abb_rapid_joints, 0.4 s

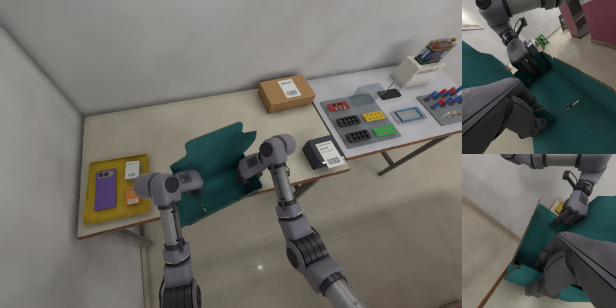R joints 51 -8 63 30 -109 -74, 619 -107 854, 0 -6 -100, -4 100 -6, 25, tips 15 16 127, 21 53 120, 5 59 121, -12 60 119, -27 38 60. L joints 43 -6 78 37 -101 -62, 621 102 856, 7 -9 -99, -21 97 -10, 0, tips 14 -38 123, 21 -50 126, 5 -45 62, -12 -43 55, -28 -40 50. Torso joints 355. Base. Camera 342 78 1634, 45 -16 -88, -24 -97 5
T_ROB_R: MoveAbsJ [51.2,-8.3,62.8,29.9,-109.1,-74.3], vmax, fine, tool0;
T_ROB_R: g_MoveTo 25.4;
T_ROB_R: Set_thumb [15.3,15.7,126.7];
T_ROB_R: Set_index [21.1,53.1,120.3];
T_ROB_R: Set_middle [5.0,59.0,120.8];
T_ROB_R: Set_ring [-12.0,60.4,119.2];
T_ROB_R: Set_little [-27.1,37.9,60.1];
T_ROB_L: MoveAbsJ [42.6,-5.9,77.6,36.6,-101.3,-61.8], vmax, fine, tool0;
T_ROB_L: g_MoveTo 0.0;
T_ROB_L: Set_thumb [13.8,-38.3,123.5];
T_ROB_L: Set_index [20.6,-50.1,125.5];
T_ROB_L: Set_middle [5.0,-45.2,62.2];
T_ROB_L: Set_ring [-11.8,-43.4,55.5];
T_ROB_L: Set_little [-27.7,-39.9,50.5];
Set_torso [355.3];
Set_base [0.0,0.0,0.0];

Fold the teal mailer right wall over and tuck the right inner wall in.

T_ROB_R: MoveAbsJ [50.7,-8.3,64.2,29.4,-109.5,-73.4], vmax, fine, tool0;
T_ROB_R: g_MoveTo 10.4;
T_ROB_R: Set_thumb [17.3,31.5,125.6];
T_ROB_R: Set_index [20.1,41.0,114.1];
T_ROB_R: Set_middle [5.0,52.1,117.4];
T_ROB_R: Set_ring [-11.1,52.2,115.4];
T_ROB_R: Set_little [-26.8,38.0,60.1];
T_ROB_L: MoveAbsJ [42.4,-5.8,76.8,37.1,-101.2,-61.6], vmax, fine, tool0;
T_ROB_L: g_MoveTo 0.5;
T_ROB_L: Set_thumb [17.8,-59.2,115.2];
T_ROB_L: Set_index [18.7,-28.0,114.2];
T_ROB_L: Set_middle [5.0,-44.7,62.9];
T_ROB_L: Set_ring [-11.6,-43.5,55.5];
T_ROB_L: Set_little [-27.5,-39.9,50.3];
Set_base [0.1,0.0,0.0];
